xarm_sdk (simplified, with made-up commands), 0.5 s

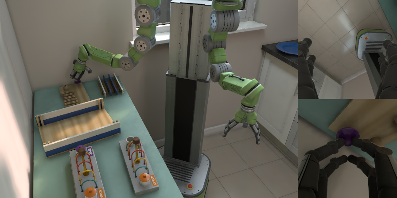R 67 -751 67, 0 -47 -88, 100 1 0, 11, tips 18 -12 147, 18 15 146, -18 8 145, -18 -7 144. L 370 377 128, 0 0 -100, 0 -100 0, 126, tips 18 74 147, 18 -74 147, -18 -74 147, -18 74 147. Base. Camera 1428 335 974, -78 -31 -55, -36 93 -1
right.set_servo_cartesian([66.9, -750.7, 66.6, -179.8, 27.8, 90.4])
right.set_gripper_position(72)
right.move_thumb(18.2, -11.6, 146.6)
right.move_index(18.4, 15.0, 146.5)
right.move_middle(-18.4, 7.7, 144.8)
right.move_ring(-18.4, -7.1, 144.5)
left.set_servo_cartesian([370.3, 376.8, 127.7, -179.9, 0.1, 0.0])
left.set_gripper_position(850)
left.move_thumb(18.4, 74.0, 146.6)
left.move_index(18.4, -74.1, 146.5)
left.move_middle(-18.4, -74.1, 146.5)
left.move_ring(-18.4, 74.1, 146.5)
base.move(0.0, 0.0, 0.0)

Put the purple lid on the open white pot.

right.set_servo_cartesian([67.2, -750.9, 70.4, -179.8, 27.7, 90.4])
right.set_gripper_position(0)
right.move_thumb(18.2, -8.4, 145.6)
right.move_index(18.4, 9.6, 145.2)
right.move_middle(-18.4, 8.5, 144.8)
right.move_ring(-18.4, -8.5, 144.9)
left.set_servo_cartesian([370.2, 376.9, 127.6, -180.0, 0.0, 0.0])
base.move(-0.2, 0.0, 0.0)
